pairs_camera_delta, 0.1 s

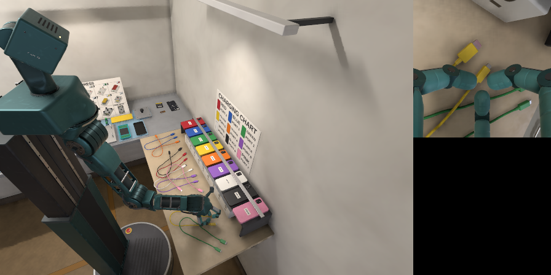R 25 401 1012, 42 72 56, 33 45 -83, 15, tips 0 -16 136, 13 8 136, -14 8 137. Base. Camera 1016, 3 -74 -67

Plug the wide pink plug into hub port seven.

position x=-8 y=-10 z=+21 rotation rx=+0.6 ry=-4.2 rz=-3.5 grip=+1 thumb thumb_x=+0 thumb_y=+0 thumb_z=+0 index index_x=+0 index_y=+0 index_z=+0 middle middle_x=+0 middle_y=+0 middle_z=+0 | base forward=+0 left=+0 turn_left=+0.0
